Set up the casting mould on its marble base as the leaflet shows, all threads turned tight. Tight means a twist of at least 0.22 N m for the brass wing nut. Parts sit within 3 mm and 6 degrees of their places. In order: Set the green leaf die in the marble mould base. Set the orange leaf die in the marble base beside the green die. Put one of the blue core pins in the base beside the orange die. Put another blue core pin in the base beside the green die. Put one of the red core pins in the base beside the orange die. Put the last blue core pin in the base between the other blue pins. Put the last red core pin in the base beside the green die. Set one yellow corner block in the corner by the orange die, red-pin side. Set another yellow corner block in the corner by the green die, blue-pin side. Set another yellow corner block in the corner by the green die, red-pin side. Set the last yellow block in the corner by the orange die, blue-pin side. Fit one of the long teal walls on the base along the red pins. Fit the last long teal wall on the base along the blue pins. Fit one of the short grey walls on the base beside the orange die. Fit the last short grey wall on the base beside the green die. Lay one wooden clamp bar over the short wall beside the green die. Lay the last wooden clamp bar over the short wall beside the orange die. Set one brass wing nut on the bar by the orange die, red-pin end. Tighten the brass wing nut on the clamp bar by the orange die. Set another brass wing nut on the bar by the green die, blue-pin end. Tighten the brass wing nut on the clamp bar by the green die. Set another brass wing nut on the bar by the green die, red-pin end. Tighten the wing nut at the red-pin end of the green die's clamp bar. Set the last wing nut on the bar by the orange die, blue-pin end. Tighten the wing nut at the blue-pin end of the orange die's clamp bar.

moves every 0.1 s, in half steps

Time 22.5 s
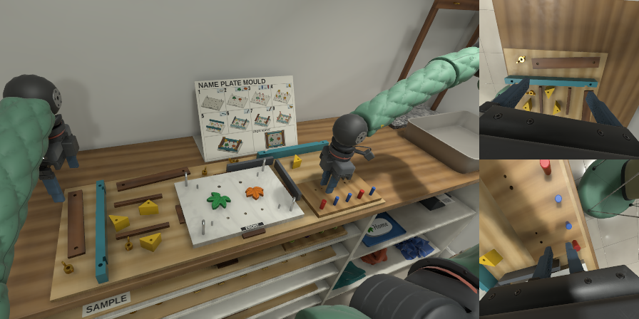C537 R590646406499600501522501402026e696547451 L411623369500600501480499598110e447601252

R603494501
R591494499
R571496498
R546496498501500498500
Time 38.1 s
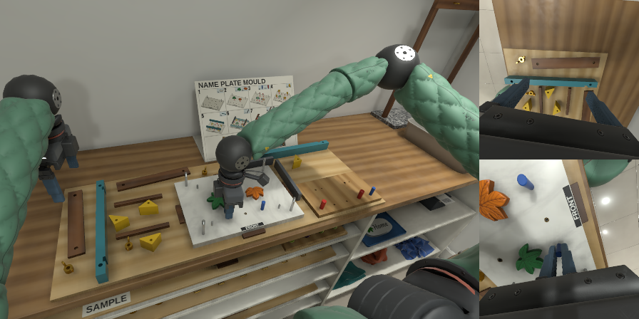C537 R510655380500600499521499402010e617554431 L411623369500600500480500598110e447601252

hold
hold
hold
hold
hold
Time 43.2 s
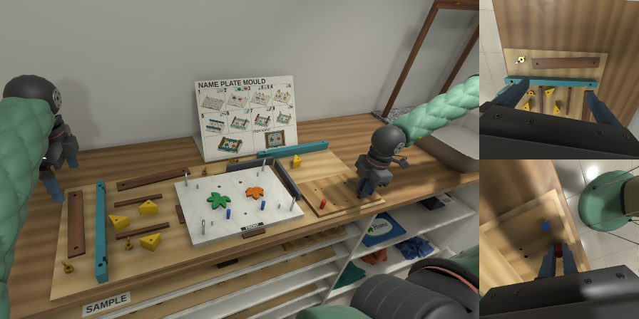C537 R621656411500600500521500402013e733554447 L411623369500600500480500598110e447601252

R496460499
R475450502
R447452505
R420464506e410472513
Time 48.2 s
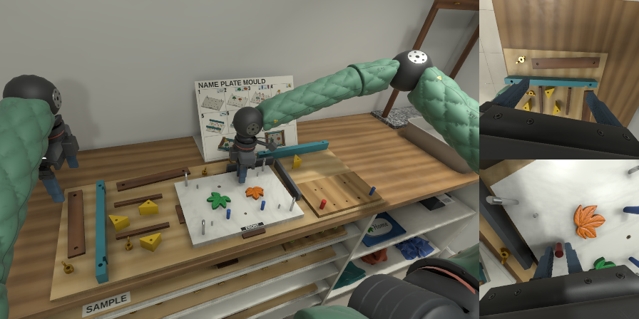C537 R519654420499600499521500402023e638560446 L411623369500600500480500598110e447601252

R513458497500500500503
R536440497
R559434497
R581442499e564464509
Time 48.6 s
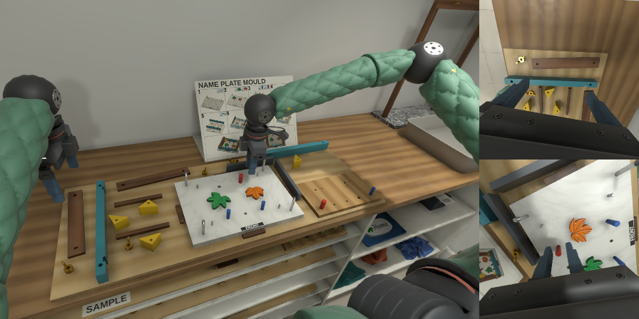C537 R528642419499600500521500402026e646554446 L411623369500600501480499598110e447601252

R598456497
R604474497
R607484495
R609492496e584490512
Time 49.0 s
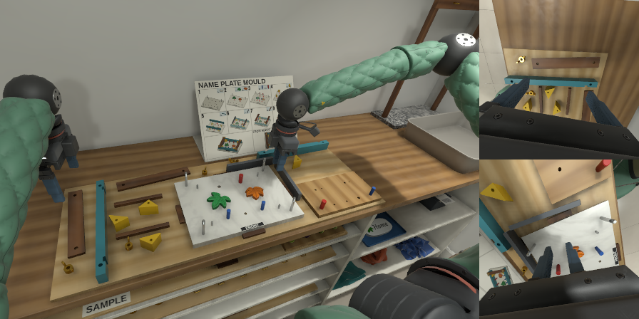C537 R547638419499600500521500402026e666547449 L411623369500600501480499598110e447600252

R609498496
R609500496
R609504496
R609508496e586504502
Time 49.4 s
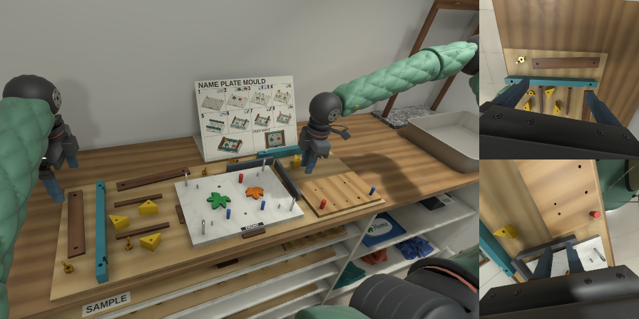C537 R573638418499600499521500402026e688545451 L411623369500600501480499598110e447601252

R609510496e587502498
R609510496
R609512496
R607512495
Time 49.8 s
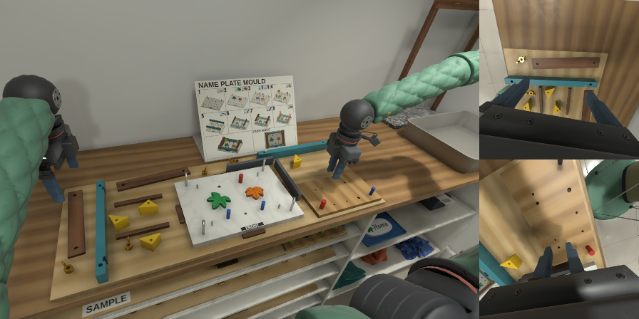C537 R597641417499600499521500402026e711547450 L411623369500600501480499598110e447601252

R607512495e592516487
R607512495e594512480
R605512495e597522478
R600512496
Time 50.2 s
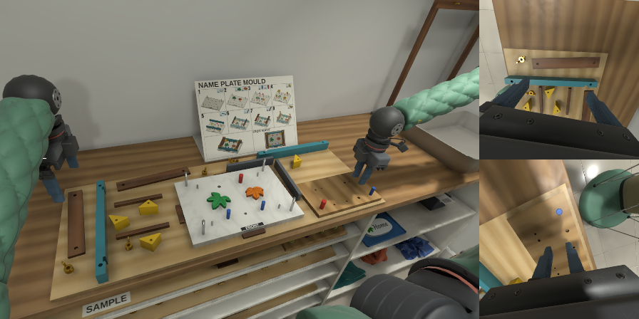C537 R619644417499600499521500402026e734550445 L411623369500600501480499598110e447601252

R594510496
R569506498
R546504498
R523502498501500498500
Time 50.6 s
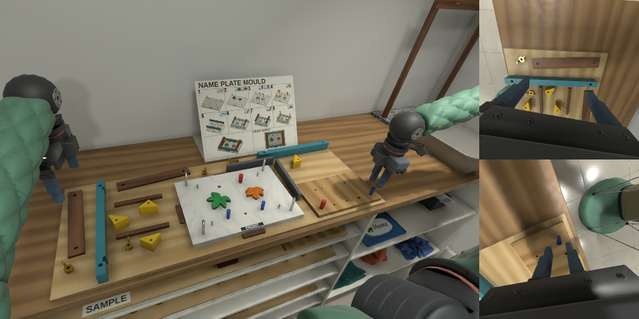C537 R632646416499600499521499402026e751556440 L411623369500600501480500598110e447601252

hold
hold
hold
hold
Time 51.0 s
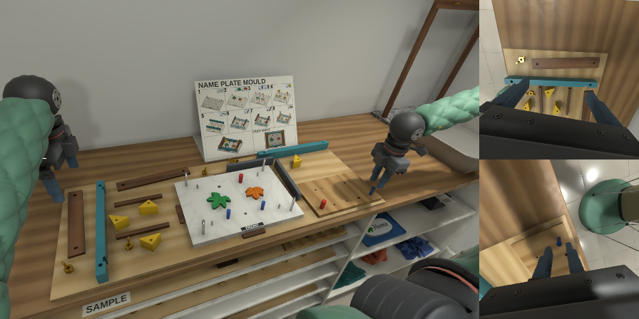C537 R632646416500600499521500402026e752557440 L411623369500600500480500598110e447601252

hold
hold
R502498499
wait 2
R502516499502500501500e485502509
R502536499e479508515
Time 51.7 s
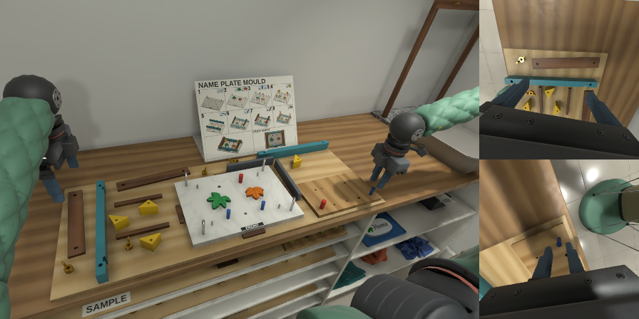C537 R633648416499600500521500402026e752557440 L411623369500600500480500598110e447601252

R502544499
R502536501
R502520499
hold
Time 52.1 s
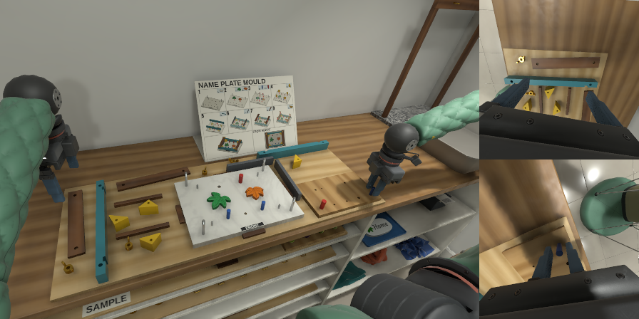C537 R632656416500600500521500402026e749560443 L411623369500600500480500598110e447601252

R502498499
R502498499500500500473
hold
hold
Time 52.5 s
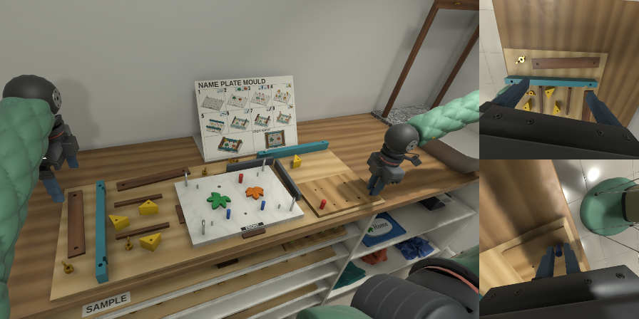C537 R633656416500600500521500402011e749560443 L411623369500600501480499598110e447601252

hold
hold
hold
R502478499
R497456497
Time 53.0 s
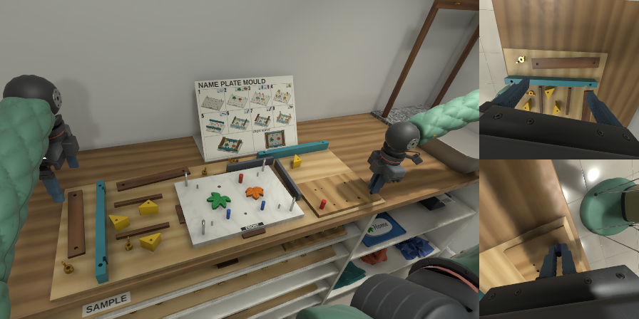C537 R632653416500600500521500402010e750559442 L411623369500600500480500598110e447601252

R473442491e468460498
R444438483
R419448476
R404462472e379458526
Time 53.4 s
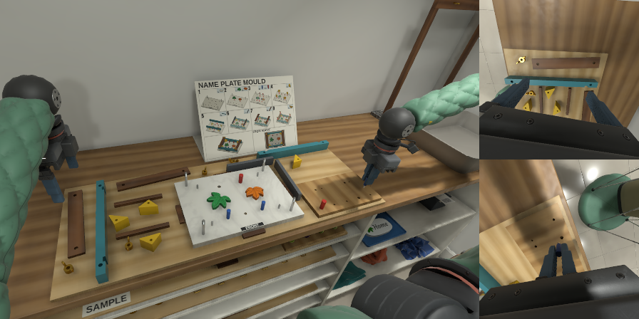C537 R619641412500600500521500402010e738550443 L411623369500600500480500598110e447601252

R398474471e370460523
R395478468e366468520
R397484468e369478517
R399488469e373486512
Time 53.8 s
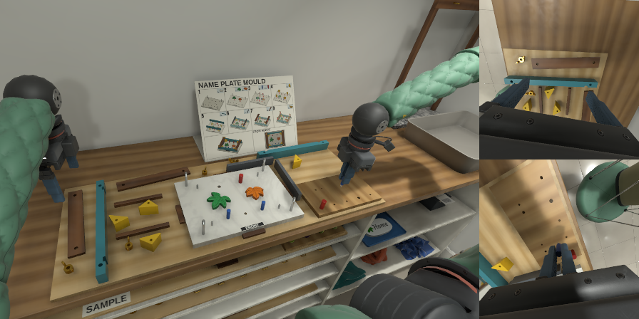C537 R596638406500600500521500402010e711541447 L411623369500600500480500598110e447601252

R397490468e370490507
R395490468e371494501
R394490470e376498498
R394492470e378502492
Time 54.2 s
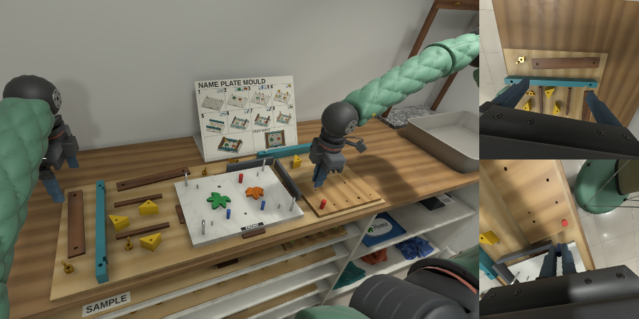C537 R572636399500600500521500402010e685538447 L411623369500600500480500598110e447601252

R395494468e379504489
R397496468
R394500470
R394506470
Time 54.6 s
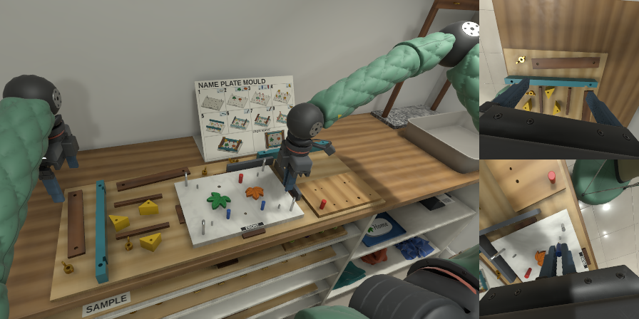C537 R551636393500600500521500402010e660539443 L411623369500600500480500598110e447601252

R398512471e385522474
R398520471
R410534474
R425546478
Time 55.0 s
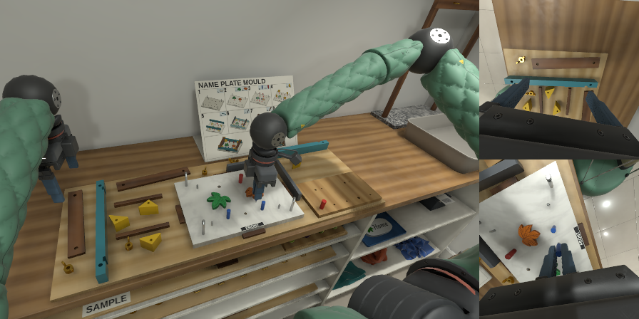C537 R527643387500600500521500402010e638544437 L411623369500600500480500598110e447601252

R456546486
R483536493
R499518498
hold
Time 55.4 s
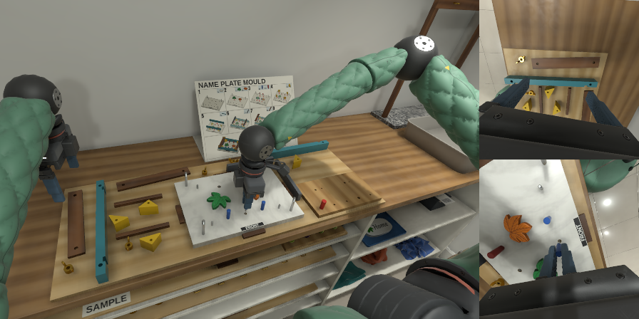C537 R523649386500600500521500402010e630549436 L411623369500600500480500598110e447601252

R504498501
R502498501
hold
hold
hold
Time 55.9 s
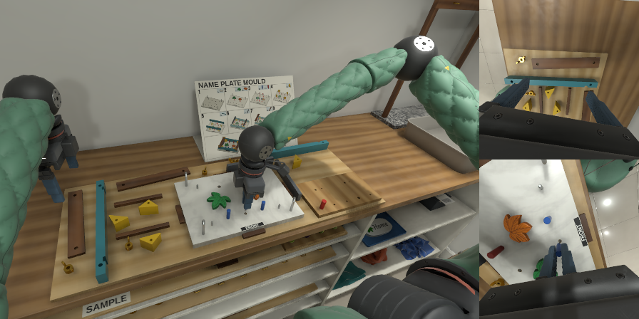C537 R523650386500600500521500402010e630549436 L411623369500600500480500598110e447601252

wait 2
R502500499
R503502497
R503506495
R503506497498502501500
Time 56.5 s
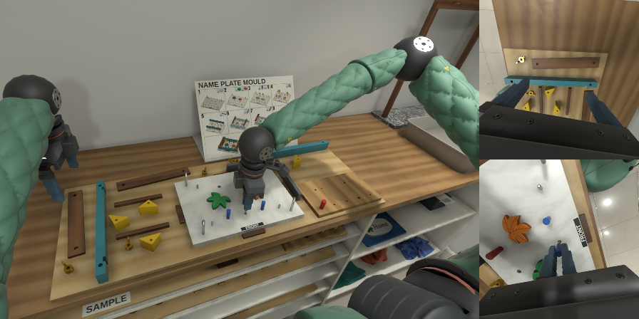C537 R523651385500600500521500402010e630549436 L411623369500600500480500598110e447601252

R502506499
R502506499500500500500
R502506499
R502506499
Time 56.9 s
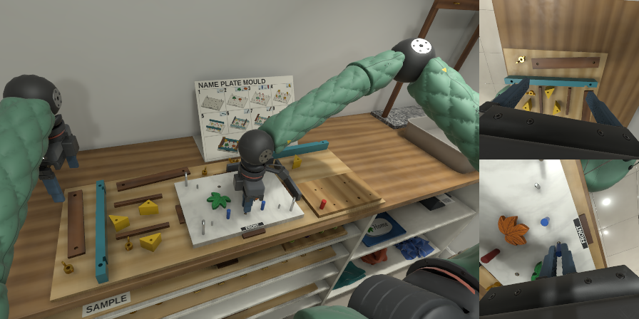C537 R523653385500600499521499402010e630551437 L411623369500600500480500598110e447601252

R502506499
R502506499
R502506499
hold
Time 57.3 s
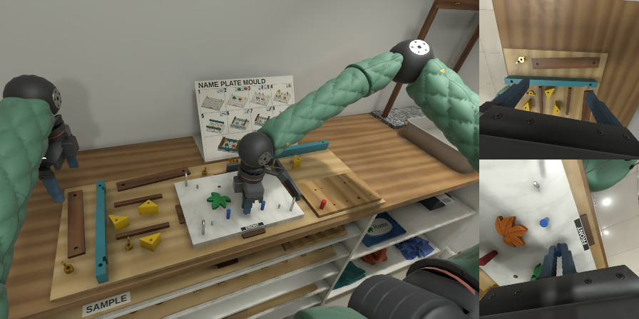C537 R523655385500600499521500402010e629552437 L411623369500600500480500598110e447601252

R502498499500500500510
hold
hold
hold
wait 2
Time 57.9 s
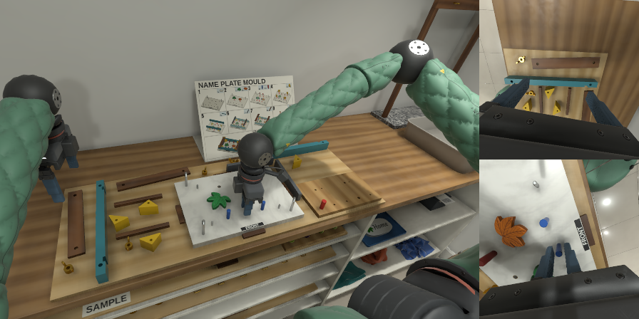C537 R523655385500600499521499402020e629552437 L411623369500600500480500598110e447601252

R506478500500500500508
R514460502e509486498
R536446505
R560440510
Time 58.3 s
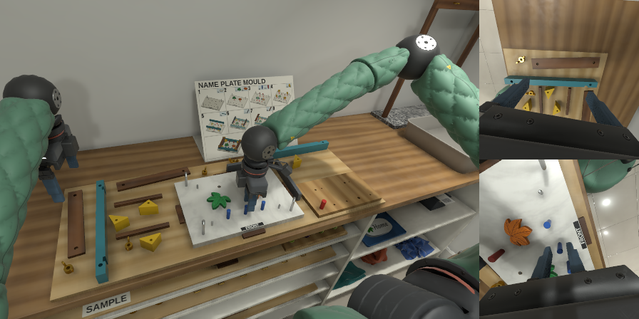C537 R526648386500600499521500402028e633547437 L411623369500600500480500598110e447601252

R581448513
R595462517
R601478517e579482521
R603486517
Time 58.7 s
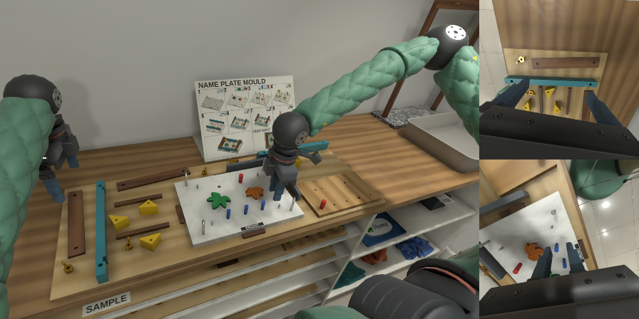C537 R542640389499600499521500402028e652541442 L411623369500600501480499598110e447601252

R599492516
R601496517
R601500517502500499500e583498516
R601506518e581500513
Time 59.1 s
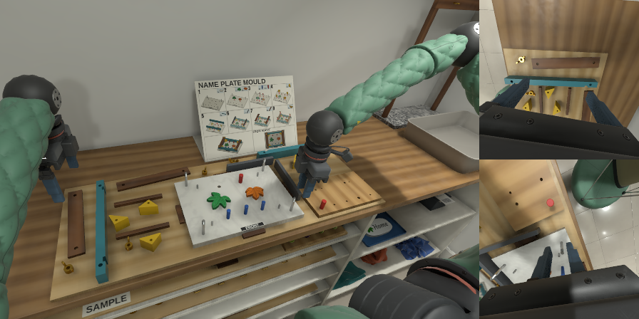C537 R567640393499600500520500402028e673539445 L411623369500600500480500598110e447601252

R593512516e575508514
R581520513e566514516
R556524509e536516512
R530524504
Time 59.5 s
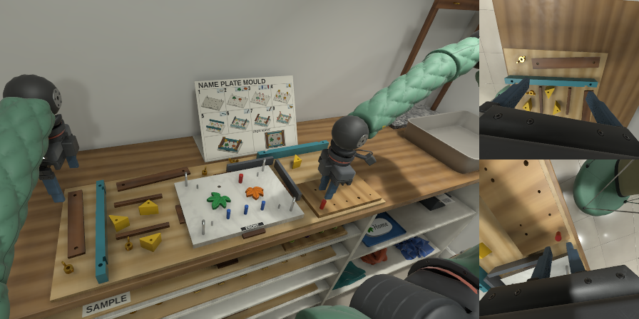C537 R583644396499600500521501402028e688540448 L411622369500600501480499598110e447601252

R512514501
hold
hold
hold
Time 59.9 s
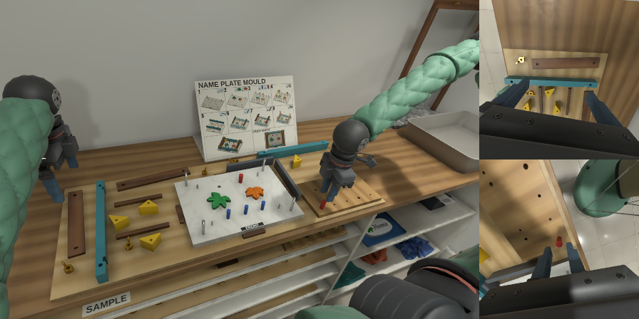C537 R584646397500600500521500402028e689541448 L411623369500600500480500598110e447601252

hold
R502498499
hold
hold
R501508498
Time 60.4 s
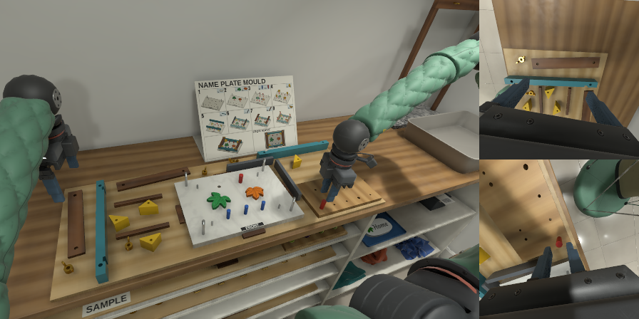C537 R585646397500600500521500402028e689541448 L411623369500600500480500598110e447601252

R501522498
R501532498
R502536499499498502500
R502530499
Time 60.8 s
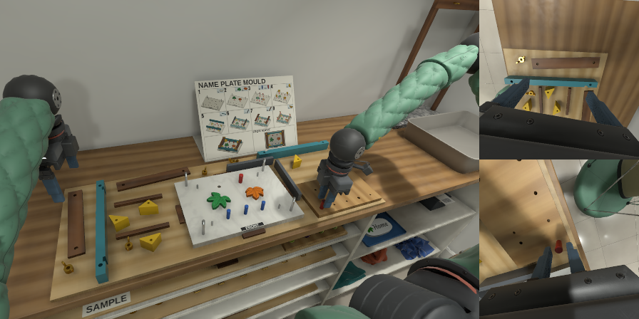C537 R584654396500600500521500402028e686544450 L411623369500600500480500598110e447601252

R502522499500500500500e481514507
R502510499e483506502
hold
hold
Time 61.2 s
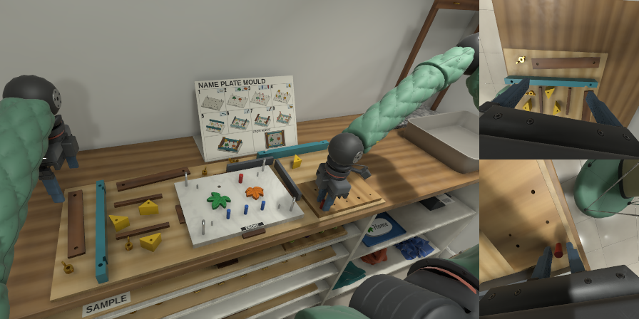C537 R584656396500600500521500402028e684545450 L411623369500600501480500598110e447601252

R502496501500500500471
hold
hold
hold
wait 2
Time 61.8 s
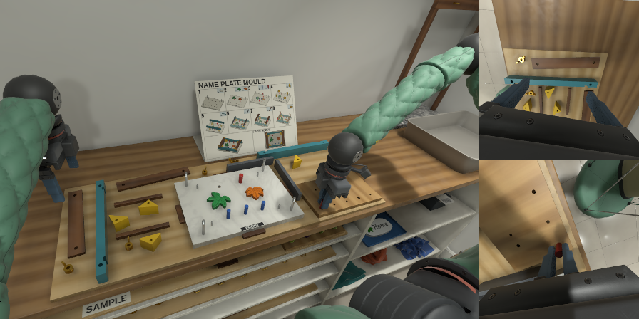C537 R584656397500600500521500402013e684545450 L411623369500600500480500598110e447601252

R502478499
R498460499
R481446501
R459442506
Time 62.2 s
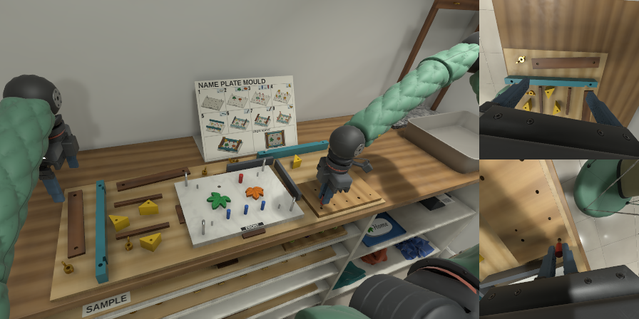C537 R583651397500600500521500402013e686543449 L411623369500600500480500598110e447601252

R432452513e450490493
R412468518e427500493
R402482519e414510496
R400492517e412520497
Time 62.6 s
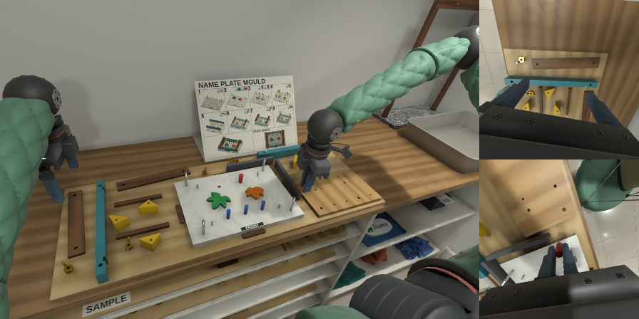C537 R565642400501600500521500402013e673541447 L411623369500600500480500598110e447601252

R402498517e408522494
R404502518
R404504518
R404508518
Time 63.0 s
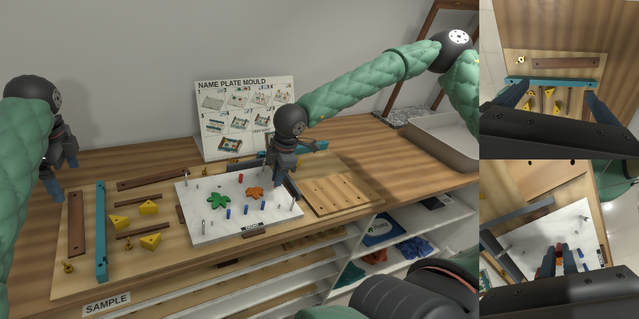C537 R543642405501600500521500402013e656546445 L411623369500600500480500598110e447601252

R402510519
R402510519e408538482
R402512517e409538478
R404510518e411544478
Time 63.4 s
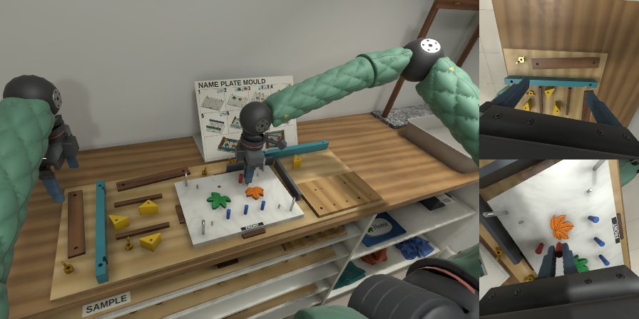C537 R521645409501600500521500402013e638552442 L411623369500600500480500598110e447601252

R410512518e415546477
R419514516e418544474
R441514511
R465512507
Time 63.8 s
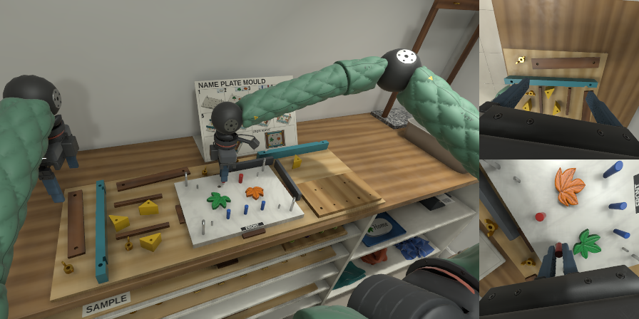C537 R503649412501600500521500402013e624559437 L411623369500600500480500598110e447601252

R487506503
hold
hold
hold
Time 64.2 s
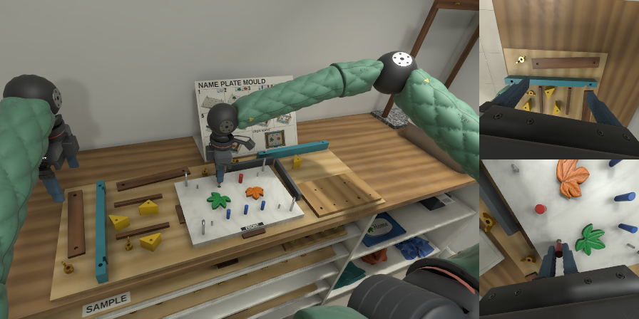C537 R501650413500600500521500402013e622560437 L411623369500600501480499598110e447601252

hold
hold
hold
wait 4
R502500501
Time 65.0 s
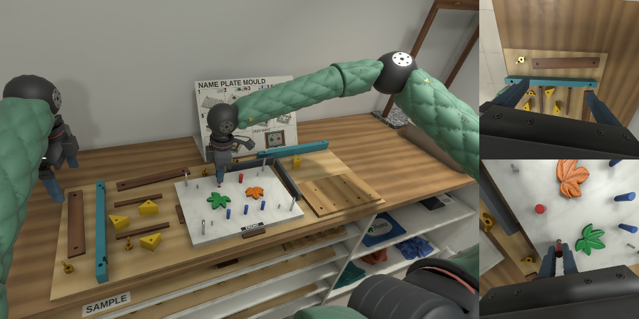C537 R501650413500600500521500402013e622560437 L411623369500600500480500598110e447601252

R502504501502500501500
R502508501
R502508499
R502508499
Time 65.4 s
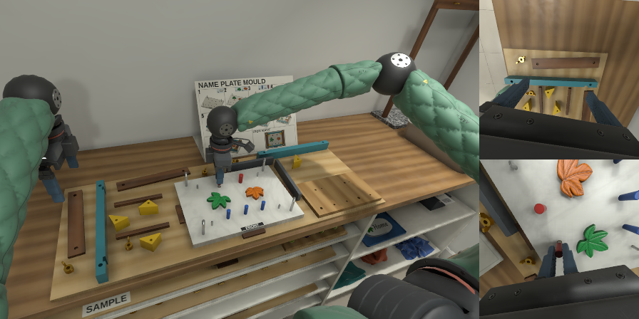C537 R501652413500600501521501402013e621561437 L411623369500600500480500598110e447601252

R502508499
R502510499
R502512499
R502506499
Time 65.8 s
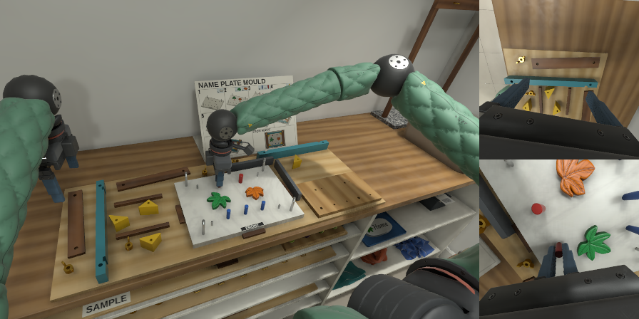C537 R501655413500600501521501402013e621562437 L411623369500600500480500598110e447601252

hold
R504498499500500500510
hold
hold
hold
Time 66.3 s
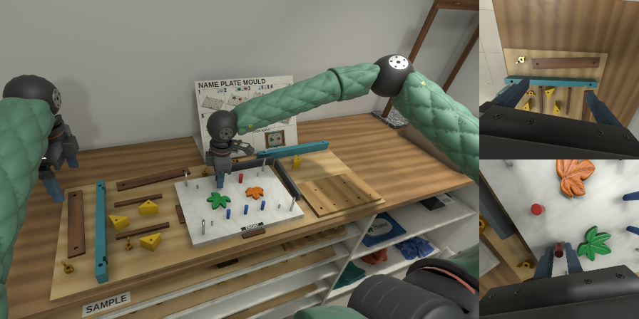C537 R501655413500600501521501402023e621562437 L411623369500600501480500598110e447601252

R502496501
hold
hold
hold
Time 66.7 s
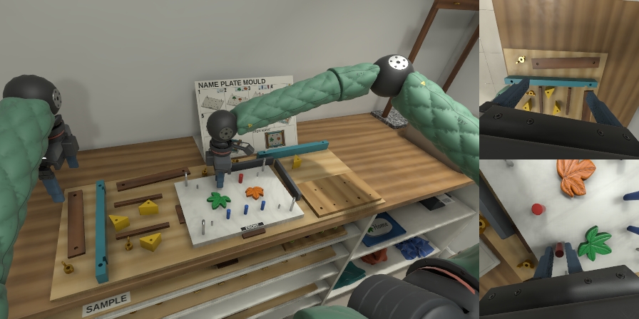C537 R501655413500600501521501402023e621562437 L411623369500600500480500598110e447601252

R504478499501498502519
R512458503501496502500
R529442514500490500500
R549438525498482499500
